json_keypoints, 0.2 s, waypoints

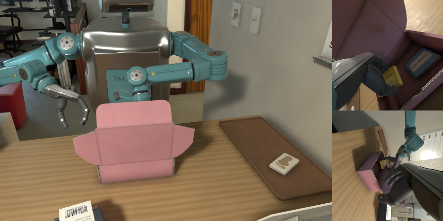R 469 -194 153, 58 11 -81, 5 98 17, 39, tips 15 20 124, 21 74 125, 4 74 125. L 517 36 83, 1 17 -98, -100 5 0, 54, tips 15 -12 124, 21 -79 125, 4 -82 125. Base. Camera 1239 -19 593, -87 15 -47, 16 99 1
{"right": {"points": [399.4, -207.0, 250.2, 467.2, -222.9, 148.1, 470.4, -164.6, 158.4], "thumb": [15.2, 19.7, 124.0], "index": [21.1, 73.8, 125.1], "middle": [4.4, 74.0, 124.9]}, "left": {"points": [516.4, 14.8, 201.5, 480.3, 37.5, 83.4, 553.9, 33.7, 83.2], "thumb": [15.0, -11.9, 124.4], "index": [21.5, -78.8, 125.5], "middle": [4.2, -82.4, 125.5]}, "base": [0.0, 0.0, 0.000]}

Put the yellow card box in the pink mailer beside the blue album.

{"right": {"points": [399.4, -207.1, 250.3, 467.2, -223.2, 148.1, 470.5, -164.4, 158.5], "thumb": [15.3, 19.8, 124.1], "index": [21.1, 74.4, 124.8], "middle": [4.4, 74.1, 124.9]}, "left": {"points": [516.1, 15.2, 165.5, 487.6, 37.2, 47.3, 546.7, 34.0, 47.3], "thumb": [15.7, -38.9, 119.4], "index": [20.9, -60.6, 122.4], "middle": [4.3, -71.4, 123.5]}}
